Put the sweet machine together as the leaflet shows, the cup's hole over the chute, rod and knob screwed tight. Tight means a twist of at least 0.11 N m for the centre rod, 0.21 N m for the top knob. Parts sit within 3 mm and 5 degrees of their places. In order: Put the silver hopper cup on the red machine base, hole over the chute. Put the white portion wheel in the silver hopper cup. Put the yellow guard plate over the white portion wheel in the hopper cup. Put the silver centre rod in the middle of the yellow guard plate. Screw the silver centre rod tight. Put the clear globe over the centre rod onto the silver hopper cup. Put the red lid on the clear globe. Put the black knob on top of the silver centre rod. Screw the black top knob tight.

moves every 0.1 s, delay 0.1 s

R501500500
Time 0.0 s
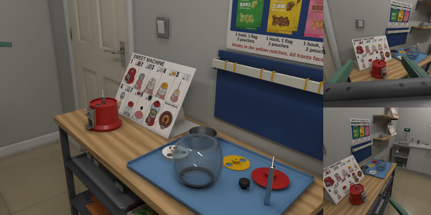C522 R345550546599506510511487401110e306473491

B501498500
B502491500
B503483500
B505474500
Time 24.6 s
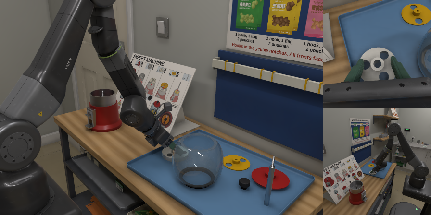C522 R512631483560574529544500410061e456497455

hold
R499500499501500500460
R499500499501500500471
R499498499500500500500
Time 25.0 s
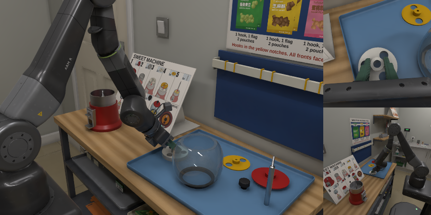C522 R512631483560574530544501410029e455497456

R497486499
R493471500
R483464503500501500500
R473463507
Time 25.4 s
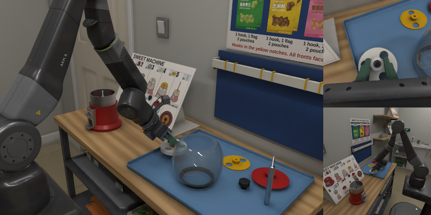C522 R510623483561574529543500410029e452492450

R466464511500501501500
R462465514500501501500
R460468517500501501500
R460471519
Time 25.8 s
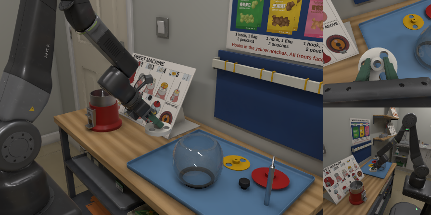C522 R495607489561574528541500409029e438481438

R460473521500502500500
R460475524
R460477527500502501500
R461479528501502501500
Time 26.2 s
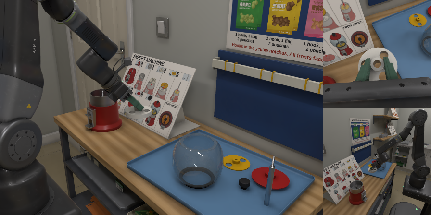C522 R478596499562574526539500408029e425476432

R462481531501502500500
R463483533500502500500
R464486535
R466488537500502500500
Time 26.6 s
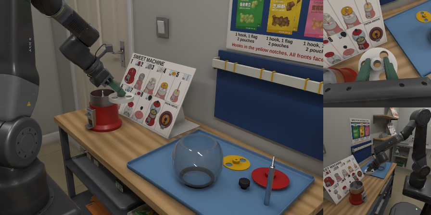C522 R461588514563574524536500407029e418476434

R467491539
R468494540500501500500
R471498542501501501500
R474503542501502501500
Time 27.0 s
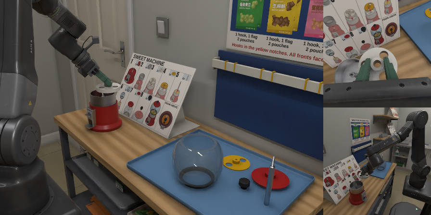C522 R447584532563574522533500406029e414480445

R478513538
R483523532
R492527518
R498525505
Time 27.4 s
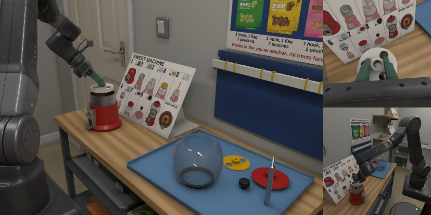C522 R438592548563574521532500405029e411488461

R500515498500500500500
hold
hold
hold
hold
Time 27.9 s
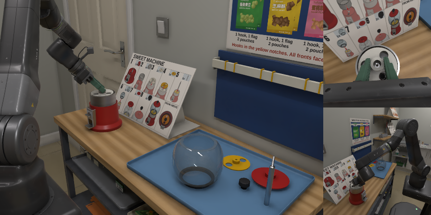C522 R438598548563574521532500405029e410491466

hold
R501499498
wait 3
R500498499
R501498501501501500500
R501500501
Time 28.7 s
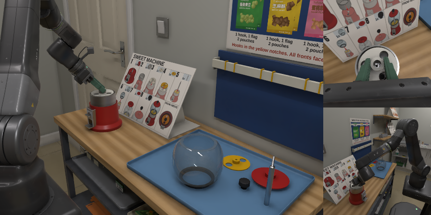C522 R438598548563574521532500405029e411491466

R500503500
R500504499
R500504498
R500504498
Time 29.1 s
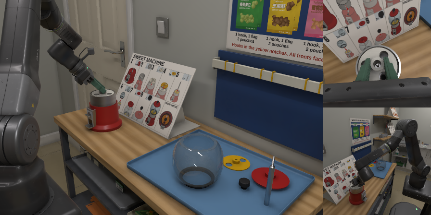C522 R438599549564574521531501405029e411492467

R500504499
R500504499
R500503499
R500503499
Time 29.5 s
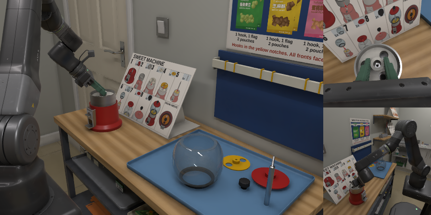C522 R438601549564574521531501405029e411493469

R500504499
R500504498
R500504498
R500504499
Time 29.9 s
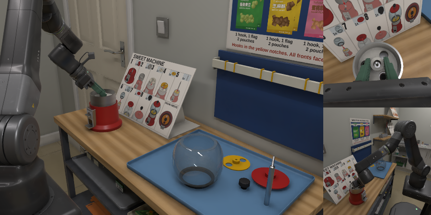C522 R438604549564574521531501405029e411494470

R500504499
R500504499
R500504499
R500502499
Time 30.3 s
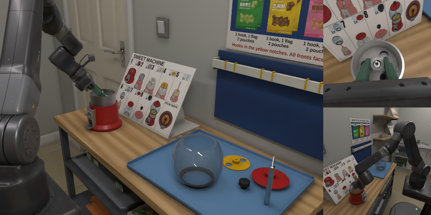C522 R438606549564574521531501405029e410495471

hold
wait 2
R500499498500500500515
R500499498500500500508
hold
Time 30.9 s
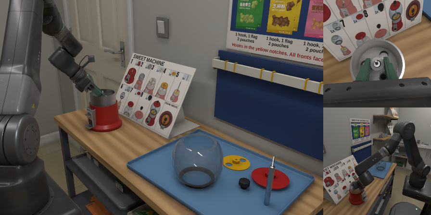C522 R438606549564574521531500405032e410495471

hold
hold
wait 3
R493485497
R488471493
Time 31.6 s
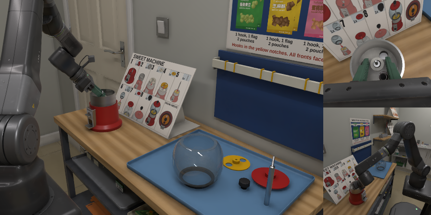C522 R438606549564574521531500405037e410495471

R494464484
R505466475500500500517
R520475468
R533484464
